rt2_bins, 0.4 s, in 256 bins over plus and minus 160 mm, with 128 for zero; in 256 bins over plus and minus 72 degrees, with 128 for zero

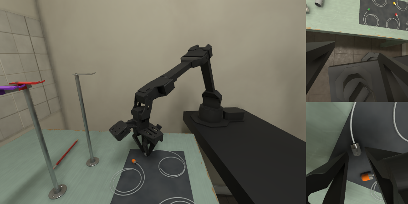R 449 -175 20, 1 0 -100, -57 82 -1, 26. L 228 498 297, 49 -23 -84, -33 -94 6, 66. Camera 454 237 347, -8 -94 -32, -100 9 -1

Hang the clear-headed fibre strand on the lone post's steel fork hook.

0 128 128 127 128 128 128 178 128 128 128 128 128 128 0
